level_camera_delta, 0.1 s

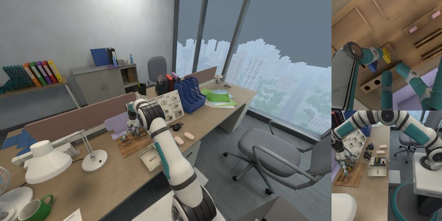R -261 717 641, -2 99 -14, -60 10 79, 30, tips 0 -23 146, 113 -37 129, 14 19 147, -13 18 147, -112 -37 129. Base. Camera 1550, 0 60 80, 100 0 0

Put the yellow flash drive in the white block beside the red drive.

R500513500499500500499t500500500i500501501m499499500r500500500l500500500 B500500500
